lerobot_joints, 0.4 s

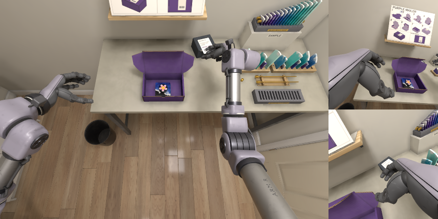R joints 40 3 69 23 -62 51, 739 -208 1072, 28 74 -61, 84 -50 -23, 46, tips 15 16 125, 23 77 126, 5 77 125, -11 40 66, -27 38 59. L joints -4 53 138 44 -59 74, 476 274 1189, 24 -66 -71, -95 -30 -4, 76, tips 15 -1 125, 25 -92 126, 5 -92 126, -15 -93 122, -37 -91 108. Torso joints 574. Base. Head 0 69. Camera 216 0 1661, 36 0 -93, 0 -100 0
{"right_j1.pos": 39.9, "right_j2.pos": 3.0, "right_j3.pos": 69.2, "right_j4.pos": 22.9, "right_j5.pos": -61.7, "right_j6.pos": 51.4, "right_grip.pos": 47, "right_thumb_x.pos": 14.5, "right_thumb_y.pos": 16.5, "right_thumb_z.pos": 124.6, "right_index_x.pos": 23.2, "right_index_y.pos": 77.2, "right_index_z.pos": 125.9, "right_middle_x.pos": 5.0, "right_middle_y.pos": 76.8, "right_middle_z.pos": 125.5, "right_ring_x.pos": -11.3, "right_ring_y.pos": 40.0, "right_ring_z.pos": 66.4, "right_little_x.pos": -27.1, "right_little_y.pos": 38.1, "right_little_z.pos": 59.3, "left_j1.pos": -3.9, "left_j2.pos": 52.9, "left_j3.pos": 138.0, "left_j4.pos": 44.4, "left_j5.pos": -58.7, "left_j6.pos": 73.7, "left_grip.pos": 79, "left_thumb_x.pos": 15.0, "left_thumb_y.pos": -1.0, "left_thumb_z.pos": 124.7, "left_index_x.pos": 24.6, "left_index_y.pos": -91.7, "left_index_z.pos": 125.9, "left_middle_x.pos": 5.0, "left_middle_y.pos": -92.1, "left_middle_z.pos": 125.5, "left_ring_x.pos": -14.9, "left_ring_y.pos": -92.7, "left_ring_z.pos": 121.6, "left_little_x.pos": -37.4, "left_little_y.pos": -91.4, "left_little_z.pos": 108.2, "t1.pos": 574.1, "forward.pos": 0.0, "left.pos": 0.0, "turn_left.pos": 0.0, "pan.pos": 0.0, "tilt.pos": 68.8}

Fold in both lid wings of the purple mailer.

{"right_j1.pos": 39.9, "right_j2.pos": 3.0, "right_j3.pos": 69.2, "right_j4.pos": 22.9, "right_j5.pos": -61.7, "right_j6.pos": 51.4, "right_grip.pos": 100, "right_thumb_x.pos": 15.5, "right_thumb_y.pos": -11.7, "right_thumb_z.pos": 123.3, "right_index_x.pos": 25.6, "right_index_y.pos": 104.3, "right_index_z.pos": 124.7, "right_middle_x.pos": 5.0, "right_middle_y.pos": 106.6, "right_middle_z.pos": 124.6, "right_ring_x.pos": -15.8, "right_ring_y.pos": 98.7, "right_ring_z.pos": 123.4, "right_little_x.pos": -37.3, "right_little_y.pos": 90.1, "right_little_z.pos": 108.1, "left_j1.pos": -3.9, "left_j2.pos": 52.9, "left_j3.pos": 138.0, "left_j4.pos": 44.4, "left_j5.pos": -58.6, "left_j6.pos": 73.8, "left_grip.pos": 79, "left_thumb_x.pos": 15.1, "left_thumb_y.pos": -1.8, "left_thumb_z.pos": 124.6, "left_index_x.pos": 24.8, "left_index_y.pos": -91.8, "left_index_z.pos": 125.9, "left_middle_x.pos": 5.0, "left_middle_y.pos": -92.3, "left_middle_z.pos": 125.6, "left_ring_x.pos": -14.6, "left_ring_y.pos": -91.9, "left_ring_z.pos": 121.5, "left_little_x.pos": -37.8, "left_little_y.pos": -91.3, "left_little_z.pos": 108.4, "t1.pos": 574.1, "forward.pos": 0.0, "left.pos": 0.0, "turn_left.pos": 0.0, "pan.pos": 0.0, "tilt.pos": 68.8}
